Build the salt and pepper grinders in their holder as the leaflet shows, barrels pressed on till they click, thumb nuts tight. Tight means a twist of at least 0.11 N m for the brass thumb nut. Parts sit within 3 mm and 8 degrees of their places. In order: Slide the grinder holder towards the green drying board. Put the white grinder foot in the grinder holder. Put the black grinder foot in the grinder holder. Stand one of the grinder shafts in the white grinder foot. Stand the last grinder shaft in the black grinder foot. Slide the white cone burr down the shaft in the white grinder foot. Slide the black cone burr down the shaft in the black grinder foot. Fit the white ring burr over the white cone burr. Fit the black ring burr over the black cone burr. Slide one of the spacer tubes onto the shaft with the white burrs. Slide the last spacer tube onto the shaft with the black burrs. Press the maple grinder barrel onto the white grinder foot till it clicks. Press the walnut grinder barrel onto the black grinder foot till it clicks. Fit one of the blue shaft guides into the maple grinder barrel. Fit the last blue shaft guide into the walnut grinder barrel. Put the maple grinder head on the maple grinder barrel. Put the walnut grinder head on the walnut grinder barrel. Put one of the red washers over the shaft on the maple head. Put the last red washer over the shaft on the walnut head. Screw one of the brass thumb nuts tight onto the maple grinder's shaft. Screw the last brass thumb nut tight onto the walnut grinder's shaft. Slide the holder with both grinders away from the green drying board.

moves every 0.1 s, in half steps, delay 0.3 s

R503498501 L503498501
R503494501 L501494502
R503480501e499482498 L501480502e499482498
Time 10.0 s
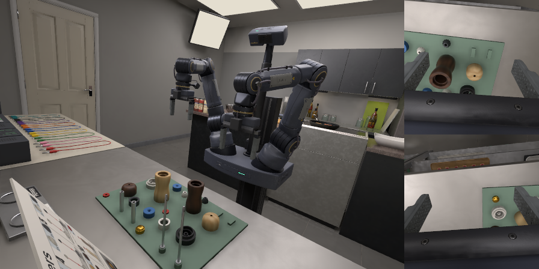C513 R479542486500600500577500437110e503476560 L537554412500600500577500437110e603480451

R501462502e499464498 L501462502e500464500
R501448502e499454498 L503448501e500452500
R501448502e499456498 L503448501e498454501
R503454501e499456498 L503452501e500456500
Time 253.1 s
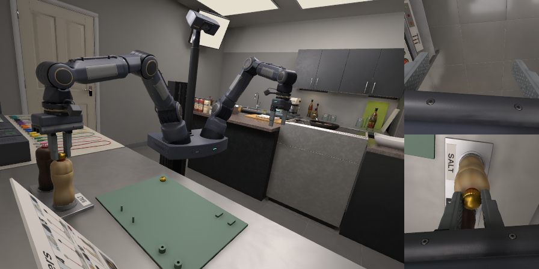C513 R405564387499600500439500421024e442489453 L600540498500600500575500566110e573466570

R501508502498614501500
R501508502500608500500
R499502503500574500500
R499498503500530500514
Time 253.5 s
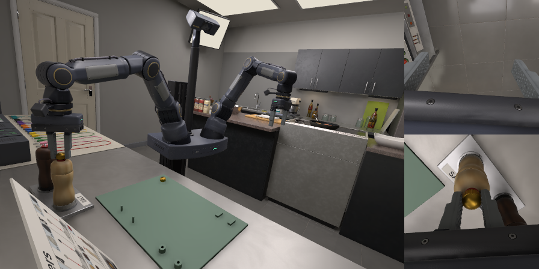C513 R405564387499600500400499491024e446490452 L600540498500600500575500566110e573466570

R499496504500506500508
hold
hold
hold
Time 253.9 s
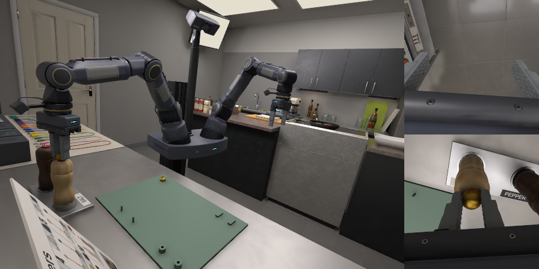C513 R405564387500600500405499533024e447490451 L600541498500600500575500566110e573466570

R501498502
hold
hold
hold
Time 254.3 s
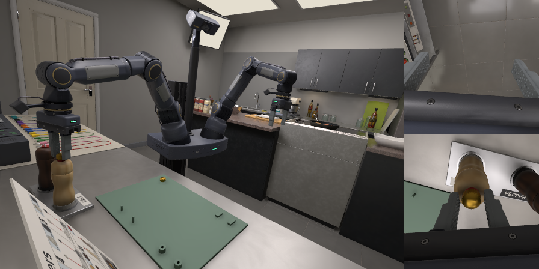C513 R405564387500600500405499532032e447490451 L600540498500600500575500566110e573466570

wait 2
R499498504500454500500
R501498504500408500500
R501498502500388500500
R501498502500388500500
R499498503500386500500
R499496504502384499500
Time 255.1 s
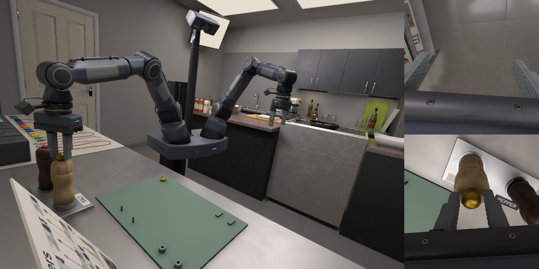C513 R405564387499600500402499481032e445489452 L600540498500600500575500566110e573466570

R501496504502384499500
R501498502500384500500
R501498502499386498500
R499498504502386499500
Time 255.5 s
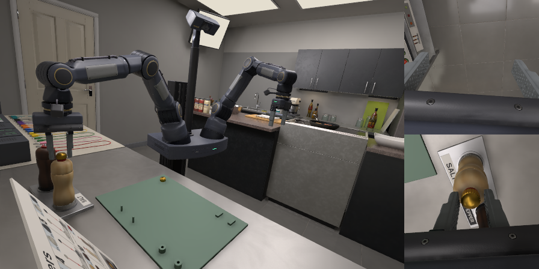C513 R405564387499600501446500416032e442488454 L600540498500600500575500566110e573466570

R499498504502386499500
R501498502500384500500
R501498502500386500500
R501498504500386500500
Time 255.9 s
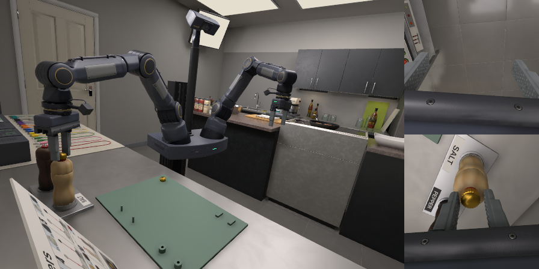C513 R405564387499600501525501403032e439488455 L600540498500600500575500566110e573466570

R499498504502386499500
R499498504502384499500
R501498502502384499500
R501498502500386500500
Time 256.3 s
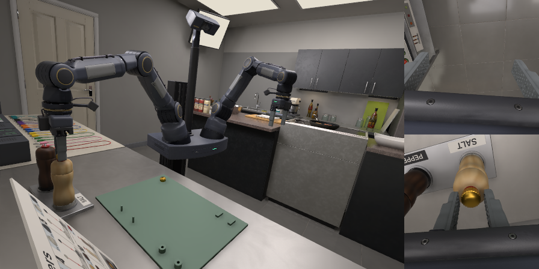C513 R405564387499600500582501443032e436488457 L600540498500600500575500566110e573466570

R499498503500386500500
R501496504500386500500
R501496504502386499500
R501498504502384499500
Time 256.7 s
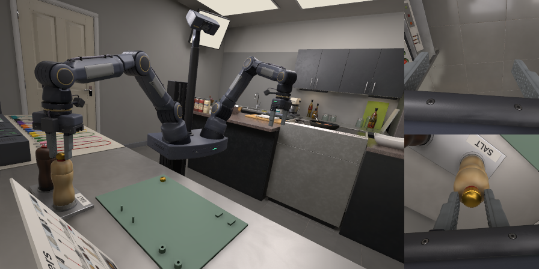C513 R405564387499600500598501522032e433488458 L600540498500600500575500566110e573466570

R499498503500386500500
R501498502499386498500
R499498503500384500500
R501498502500384500500
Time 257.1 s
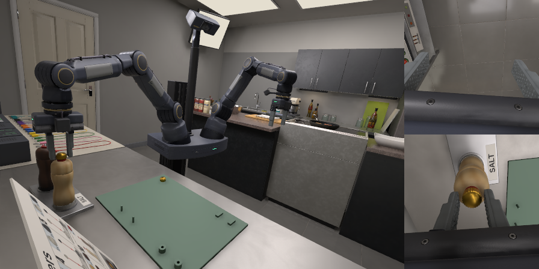C513 R405564387499600501551500586032e430488459 L600540498500600500575500566110e573466570

R501498502500386500500
R499498504500386500500
R499498504500386500500
R501496504500392500500
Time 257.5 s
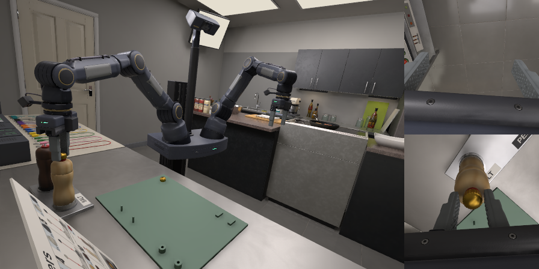C513 R405564387499600500461499592032e427489460 L600540498500600500575500566110e573466570

R501498502502432499500
R501498502500472500500
R499498503500496500500
R499496504500500500483
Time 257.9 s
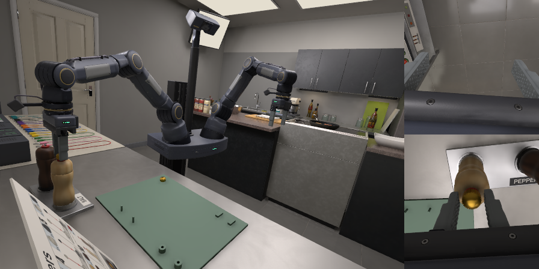C513 R405564387499600500412499548032e425490461 L600540498500600500575500566110e573466570

hold
hold
hold
hold
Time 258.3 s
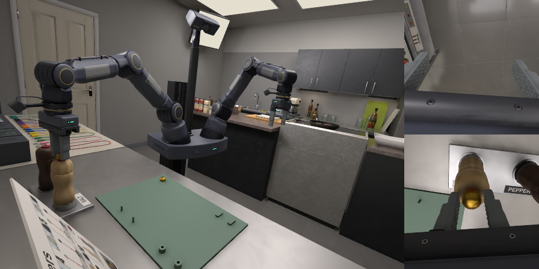C513 R405564387499600500410499544032e425490461 L600540498500600500575500566110e573466570

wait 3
R501504504
R501510504500508500500
R501510502500546500500
R499510503500588500500
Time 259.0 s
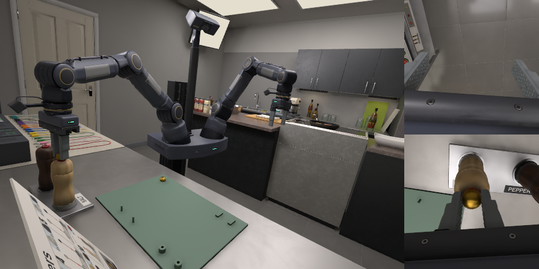C513 R405564387499600500410499544024e425490461 L600540498500600500575500566110e573466570

R499510503500610500500
R501510504498616501500
R501510504498616501500
R501510502500616500500
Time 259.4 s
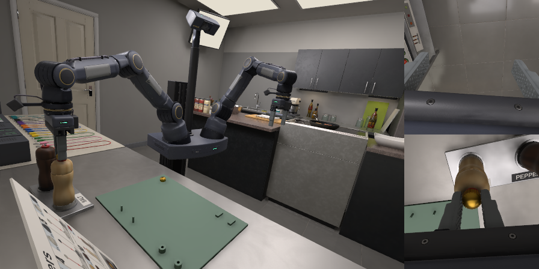C513 R405564387499600500443499582024e426489460 L600541498500600500575500566110e573466570

R499510503499618498500
R501510502500618500500
R501510504500616500500
R501510504500616500500
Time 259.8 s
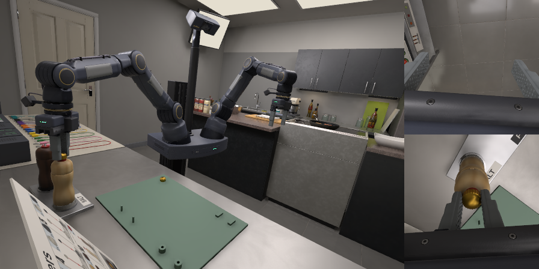C513 R405564387499600500521500598024e429488459 L600541498500600500575500566110e573466570

R501510502499618498500
R501510502500618500500e506502494
R501510502500618500500e508502493
R499510503500618500500
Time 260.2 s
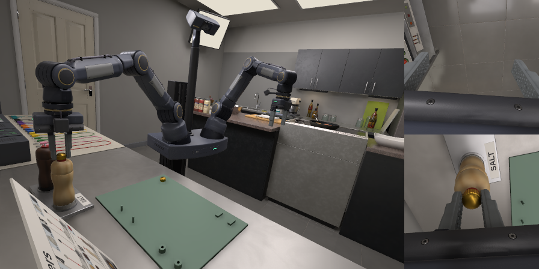C513 R405564387499600500585501552024e432488458 L601541498500600500575500566110e573466570

R499510503500616500500
R501510502500616500500
R501510502498618501500
R501510502498616501500
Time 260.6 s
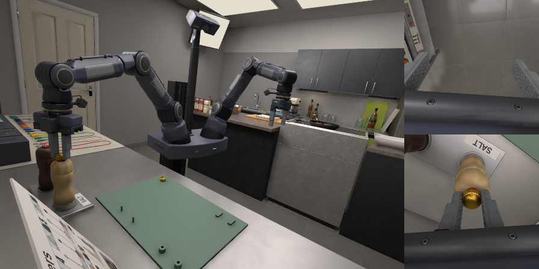C513 R405564387499600500596501473024e435488457 L601541499500600500575500566110e573466570

R499510504500618500500
R499510504500616500500
R501510502500616500500
R501510502500618500500
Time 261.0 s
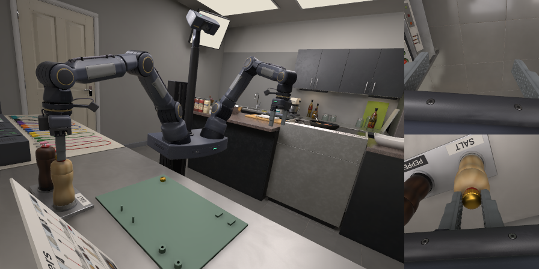C513 R405564387499600500536500407024e438488456 L601541498500600500575500566110e573466570

R501510502499616498500
R501508504497616499500
R501508504498616501500
R501508502500618500500
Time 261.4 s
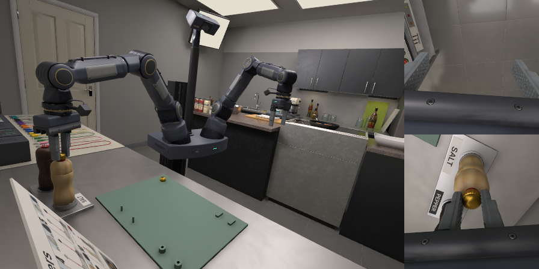C513 R405564387499600500465500406024e441488454 L600541498500600500575500566110e573466570

R501508502500618500500
R499508503500616500500
R501508502498618501500
R501508502498608501500
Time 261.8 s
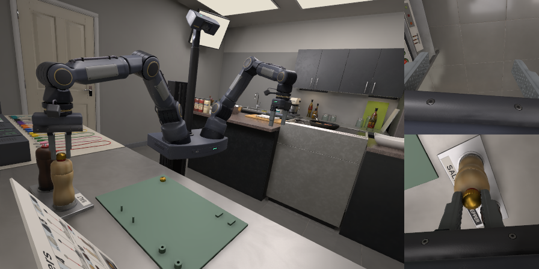C513 R405564387499600500404499471024e444489452 L600540498500600500575500566110e573466570

R501502502500570500500
R499498503500528500514
R499496504500506500508
R501496504
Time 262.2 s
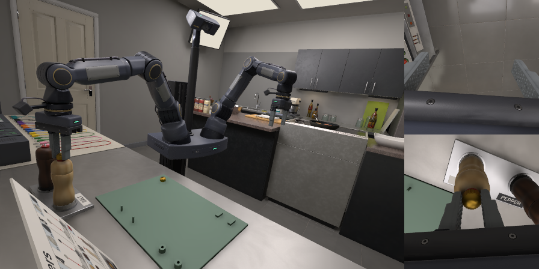C513 R405564387500600500405499531023e447490451 L600541498500600500575500566110e573466570

hold
hold
hold
hold
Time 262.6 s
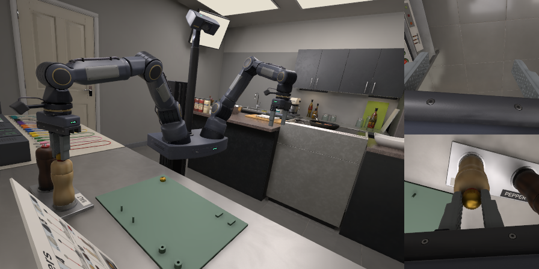C513 R405564387499600500405499532031e448490451 L600540498500600500575500566110e573466570

hold
R499498503500456500500
R499498503500410500500
R499498504500388500500
R501498504500384500500
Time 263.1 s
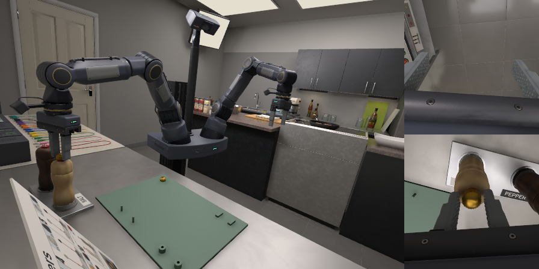C513 R405564387499600500402499522031e447490451 L600540498500600500575500566110e573466570

R501498502500384500500
R499498503502386499500
R499498504502386499500
R501498504500384500500
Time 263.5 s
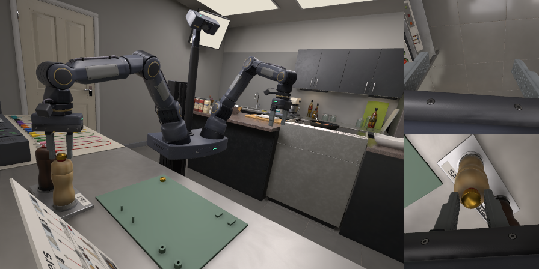C513 R405564387499600500417499444032e444489453 L600540498500600500575500566110e573466570

R501498502500384500500
R501498502502384499500
R501498502502386499500
R499498504499386498500
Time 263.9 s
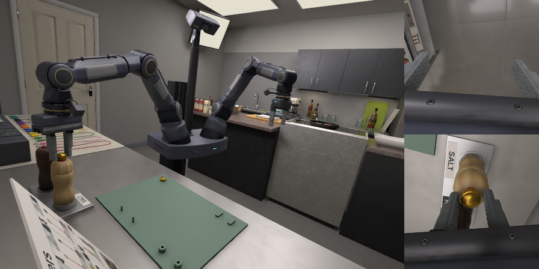C513 R405564387499600500485500401032e441488455 L600540498500600500575500566110e573466570

R499498504499386498500
R499496504500386500500
R501498502500386500500
R501498504502384499500
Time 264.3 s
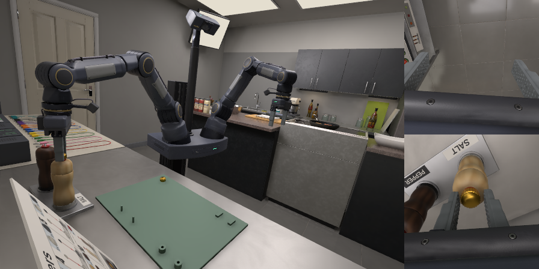C513 R405564387500600500569500428031e437488456 L600540498500600500575500566110e573466570

R501498504502384499500
R501498502500386500500
R499498503500388500500
R499498504500386500500
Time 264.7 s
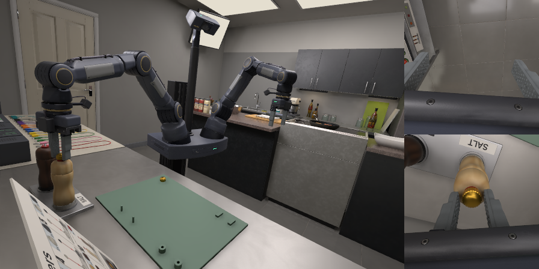C513 R405564387500600501600500492032e434488457 L600540498500600500575500566110e573466570

R501498504500386500500
R501498502500386500500
R499498503500386500500
R499498503500384500500
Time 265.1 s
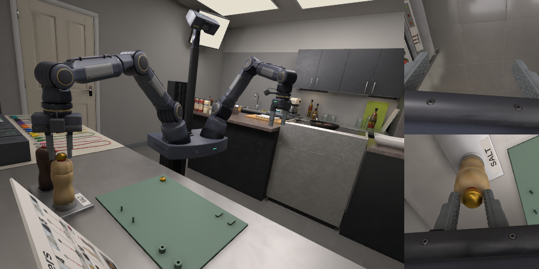C513 R405564387499600500567500574031e431488459 L600540498500600500575500566110e573466570

R501496504500386500500
R501496504500386500500
R499498504500384500500
R501498502500386500500
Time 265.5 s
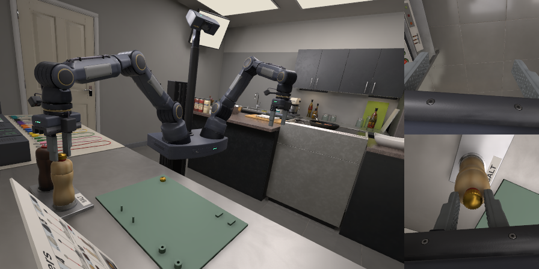C513 R405564387499600500502500600032e429488460 L600540498500600500575500566110e573466570

R501498502502384499500
R501498502500392500500
R499498503500428500500
hold
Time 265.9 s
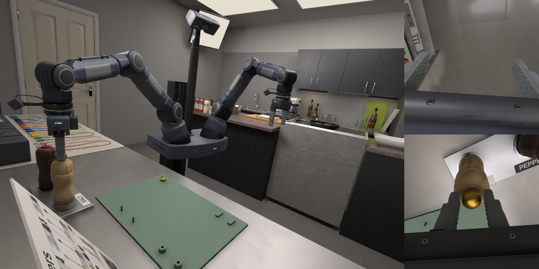C513 R405564387499600500428499570032e426489461 L600540498500600500575500566110e573466570

R501498504
R501498504500500500483
hold
hold
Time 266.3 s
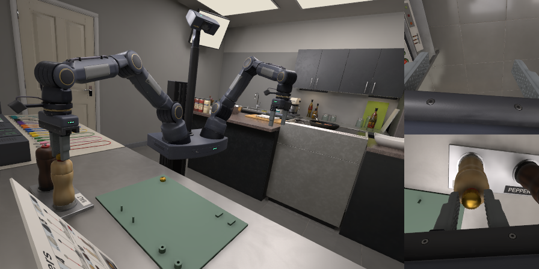C513 R405564387499600500410499544031e425489461 L600540498500600500575500566110e573466570

hold
hold
hold
hold
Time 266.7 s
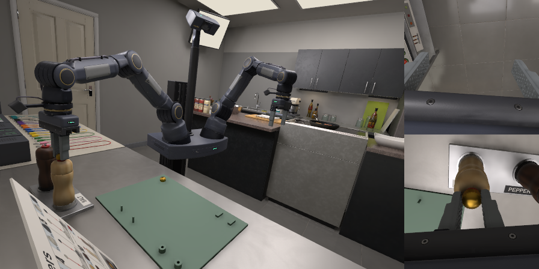C513 R405564387499600500410499544024e425489461 L600540498500600500575500566110e573466570

R501504502
R501510502500508500500
R499510504500544500500
R499510504500584500500
R501510502500606500500
R501510502500610500500
R501510502500610500500
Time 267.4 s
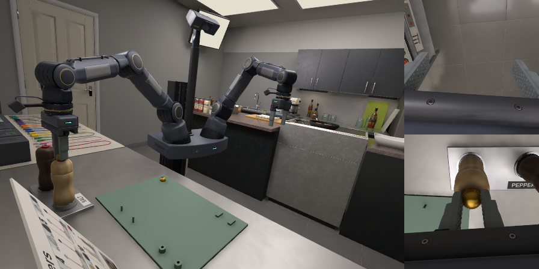C513 R405564387499600500427499568023e426489460 L600541499500600500575500566110e573466570

R499510503498612501500
R499510503498612501500e507500495
R501510504500610500500
R501510504500614500500
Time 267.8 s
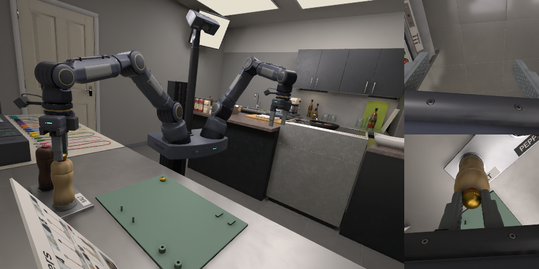C513 R405564387499600500505500600024e429488459 L600541498500600500575500566110e573466570

R501510502500612500500
R499510503500612500500
R499510503500612500500
R501510502498614501500
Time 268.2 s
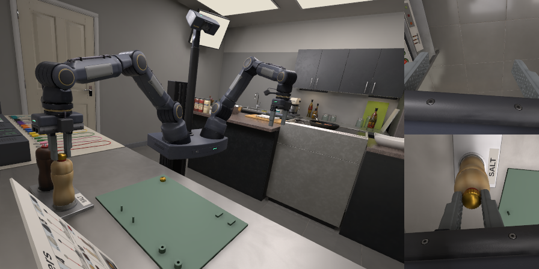C513 R405564387499600500567501574023e431488459 L600541498500600500575500566110e573466570

R501510502498610501500
R499510504500610500500
R499510503500610500500
R501510502500612500500
